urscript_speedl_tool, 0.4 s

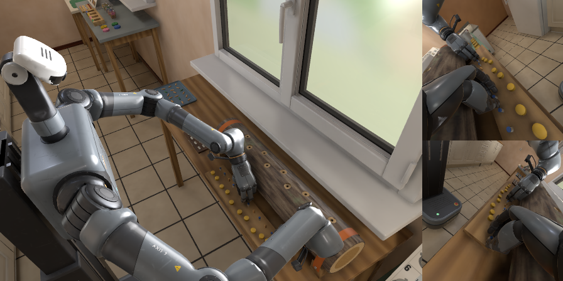R 148 907 462, 0 100 0, -55 0 84, 13, tips 16 32 124, 25 61 125, 6 62 125, -13 40 67. L 31 907 682, 0 100 0, -40 0 92, 13, tips 17 -32 124, 25 -62 125, 6 -61 125, -13 -40 67. Base. Camera 1802, -6 67 74, 100 10 0

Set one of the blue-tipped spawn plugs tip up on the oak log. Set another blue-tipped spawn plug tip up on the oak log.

speedl(in_tool([0.000, 0.000, 0.000, 0.00, 0.00, 0.00]), a=5) # right
rq_move(240) # right
set_thumb([0.000, 0.017, 0.000]) # right
set_index([-0.002, -0.014, 0.000]) # right
set_middle([0.000, -0.013, 0.000]) # right
set_ring([0.000, 0.000, 0.000]) # right
speedl(in_tool([0.000, 0.000, 0.001, 0.00, 0.00, 0.00]), a=5) # left
rq_move(238) # left
set_thumb([0.000, -0.017, 0.000]) # left
set_index([-0.002, 0.012, -0.001]) # left
set_middle([0.000, 0.014, -0.001]) # left
set_ring([0.000, 0.000, 0.000]) # left
set_base([0.000, 0.000, 0.000])
